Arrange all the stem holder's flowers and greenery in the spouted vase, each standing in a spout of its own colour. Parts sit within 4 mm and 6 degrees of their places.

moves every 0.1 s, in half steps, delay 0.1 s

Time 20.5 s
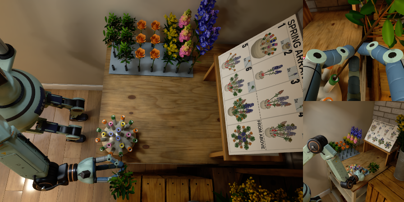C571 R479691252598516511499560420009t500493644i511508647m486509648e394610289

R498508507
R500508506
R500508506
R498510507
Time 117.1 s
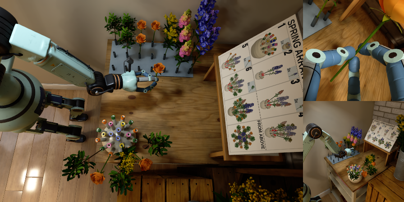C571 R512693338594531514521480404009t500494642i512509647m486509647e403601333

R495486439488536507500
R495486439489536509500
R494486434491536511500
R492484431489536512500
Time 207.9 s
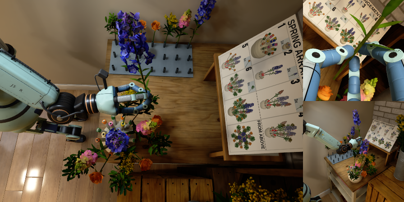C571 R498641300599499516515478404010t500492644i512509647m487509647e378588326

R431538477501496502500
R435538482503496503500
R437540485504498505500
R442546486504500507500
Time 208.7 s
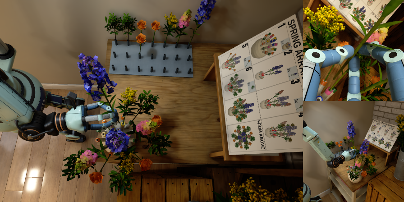C571 R474662292598509516517485403010t500492644i512509647m487509647e377588323

R500570479502510522500
R506552485500506516500
R506534492501504510500
R505516496
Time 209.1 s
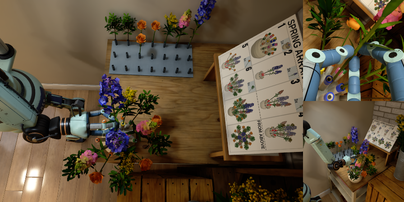C571 R475674288597521511514487402010t500492644i512509647m487509647e381590319

hold
hold
hold
R501500502
R503504503503500500500
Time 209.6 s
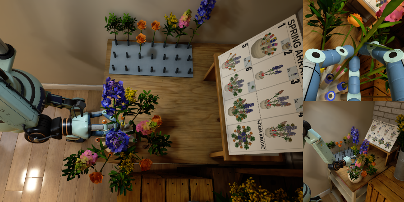C571 R475675288597521511514488402010t500492644i512509647m487509647e381590319

R504506505
R505506506503500500500
R504506505
R500508500
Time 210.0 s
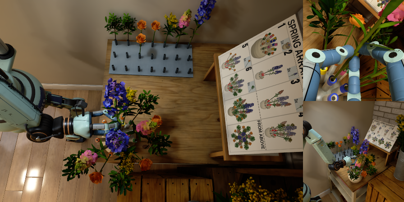C571 R476676289597522511514490401010t500492644i512509647m487509647e382591319

R499510498
R499510498
R499510498
R499510498
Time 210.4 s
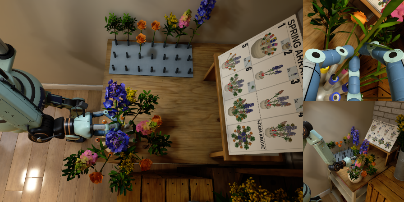C571 R476678289597521511514490401010t500492644i512509647m487509647e384592317

R499510498
R499510498
R499510498
R500512500
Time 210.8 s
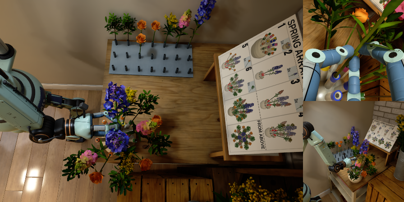C571 R476681289597521511514490401010t500492644i512509647m487509647e385593316

R500512500
R499510498
R499510498
R499510498
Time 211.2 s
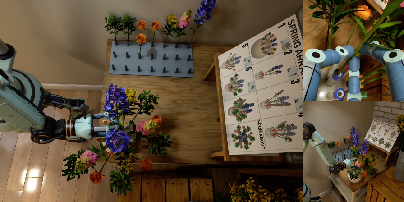C571 R476683289597521511514490401010t500492644i512509647m487509647e387594314

R502510499
R500510497
R499510498
R499510498
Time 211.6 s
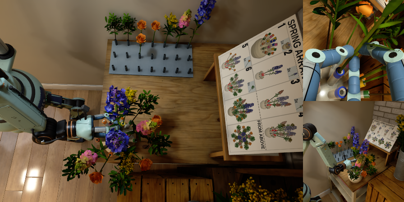C571 R475685288597522511514490401010t500492644i512509647m487509647e388595313

R500510500
R500510500
R499512498
R499512498
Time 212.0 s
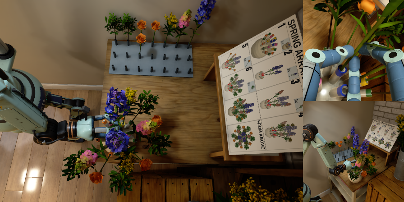C571 R475688288597521511514490401010t500492644i512509647m487509647e390596311

R499510498
R499510498
R500498500
hold
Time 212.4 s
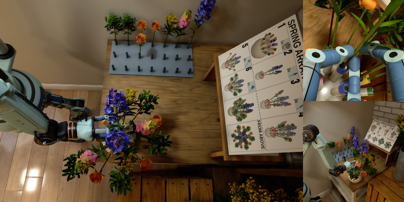C571 R475688288597521511513490401010t500492644i513509647m488509647e390597311

Ri499497499
Ri500498500m501495499
Rm500496499
hold
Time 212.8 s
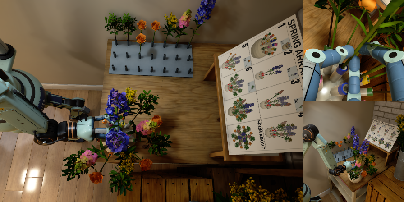C571 R475688288597521511514490401010t500493644i512509647m487509647e390597311

Rm500497499
Rt500507496i500498500m501497499
Rt500503499i500499500m500498500
R500500497t500499500i501500500m499500500
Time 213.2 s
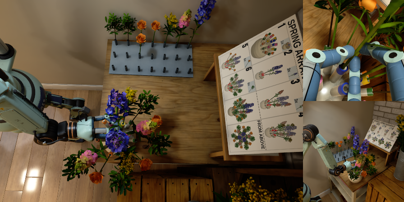C571 R475688288597521511514490401011t500493644i512510648m487510647e390597311

Rt500497500i502501500m498501500
Ri503501500m497501500
hold
Rm499500500
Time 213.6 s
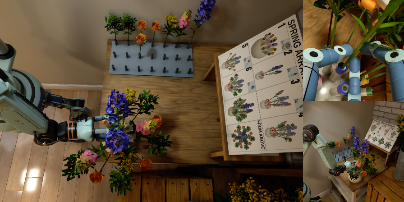C571 R475688288597521511514490401016t500490644i515511648m485511647e390597311

Rt500498501i500499500m500499500
Rm501499500
R497500500m501498500
R487498500t500499500m500499500
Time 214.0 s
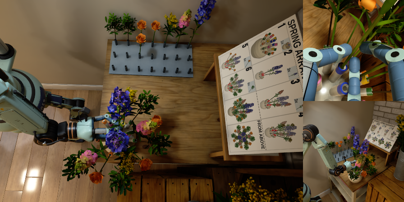C571 R475688288597522511514490401016t500488645i515510648m485510647e390597311

R477496498502498499500t500498501
R472492500t500497501i500499499m500499499
R472494508500496500500t500496501
R477498525501492502500t500497501
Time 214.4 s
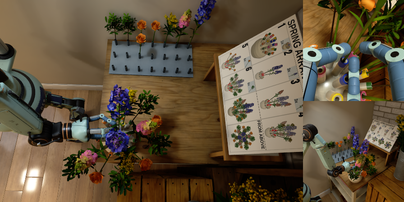C571 R470687288597521513515490402017t500485646i514509647m485509647e388595311

R482504544504486502500i500499500
R492508562504482502500
R502512577504478499500
R514518588504476499500
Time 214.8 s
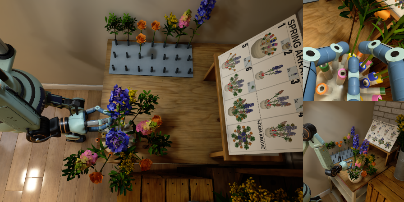C571 R467688301594521525527493404018t500484646i515508647m485509646e388595313

R523522593504478499500
R527524595506478498500
R529524593506480498500
R529526591504482499500
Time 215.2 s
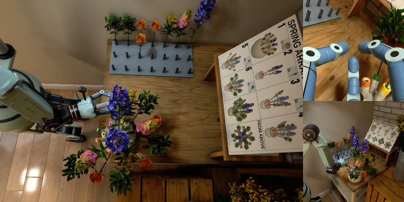C571 R473693322590519540542496409018t500484646i515508647m485509646e396599315

R528528592503482497500
R525530592503482497500
R525530592504484499500
R523530593504484499500
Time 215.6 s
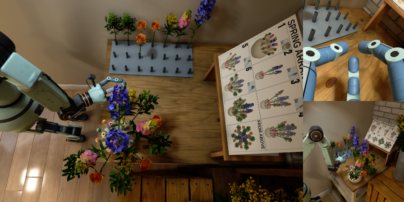C571 R478700343584516552553498415018t500484646i515508647m485509646e406605321

R522530594504484499500
R522532594504486499500
R520532593504486499500
R520532593506486498500
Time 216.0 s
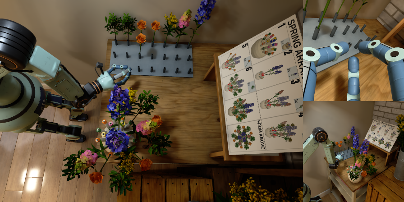C571 R483706364578514561562500421018t500484646i515508647m485509646e415613329

R521532590506488498500
R520530583503492497500
R517524567502494499500
R513514547502496499500
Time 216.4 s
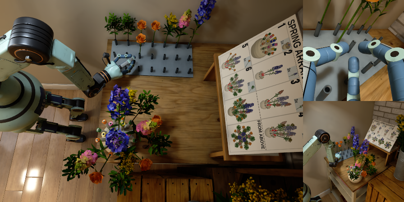C571 R487713382574511567567501426018t500484646i515508647m485509646e422621338

R511506525
R505502509500498500500
R501500502
hold
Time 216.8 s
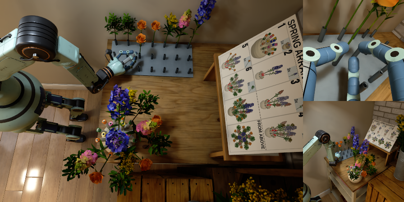C571 R488714385573510568568501427018t500484646i515508647m485509646e423622340

hold
R505500503
R511500509501500502500
R518500516
R525500521501502502500
